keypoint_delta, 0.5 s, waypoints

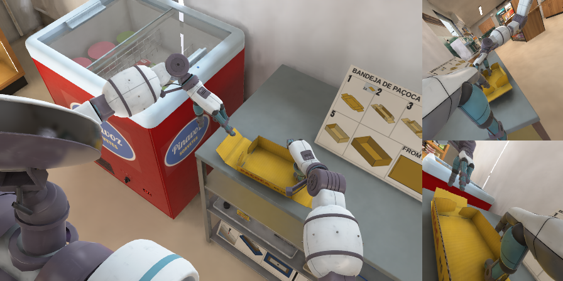R 231 1090 775, -5 91 42, -14 -42 89, 48, tips 19 10 143, 21 102 152, 9 55 93. L -28 1044 895, 21 97 -15, -80 26 55, 81, tips 21 11 153, 21 -128 153, 9 -54 93. Base. Camera 1122, -3 78 62, 100 4 0

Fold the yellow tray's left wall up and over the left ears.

R499513499497504494495493512t508489501i500500500m500500500 L494503504523494483480506513t500480501i500518501m500500500
